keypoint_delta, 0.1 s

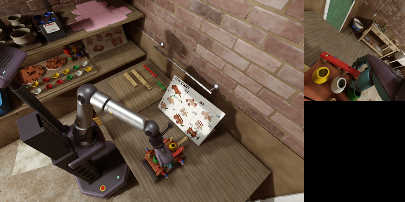R 73 884 246, 0 100 -1, 59 -1 -81, 33, tips 15 23 124, 24 71 125, 6 71 125, -10 41 63, -22 40 58. Base. Camera 1865, 0 81 59, 100 1 0

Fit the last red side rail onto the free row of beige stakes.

R500499500498499504503499496t500500500i500500500m500500500r500500502l501499502 B500500500
